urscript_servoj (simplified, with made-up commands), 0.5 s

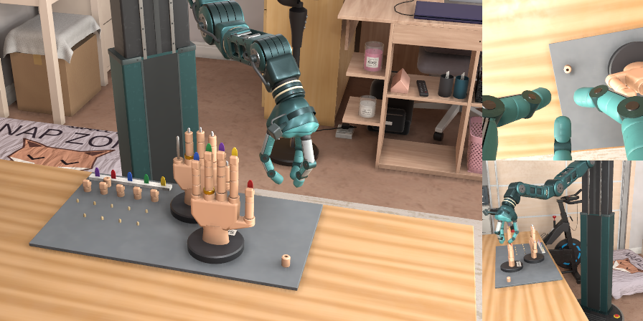R joints 7 59 43 6 -56 164, 746 -111 1077, 11 -7 -99, -99 -10 -11, 28, tips 0 -22 152, 19 11 152, -19 11 152. Torso joints 790. Base. Camera 1778 -823 1792, -76 44 -48, 50 87 1
servoj([0.1243, 1.0300, 0.7440, 0.1019, -0.9706, 2.8569])
rq_move(207)
set_thumb([0.000, -0.022, 0.152])
set_index([0.019, 0.011, 0.152])
set_middle([-0.019, 0.011, 0.152])
set_torso([0.790])
set_base([0.000, 0.000, 0.0000])

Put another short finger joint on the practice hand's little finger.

servoj([0.1253, 1.0352, 0.7473, 0.1025, -0.9796, 2.8562])
rq_move(208)
set_middle([-0.018, 0.011, 0.152])
set_torso([0.776])
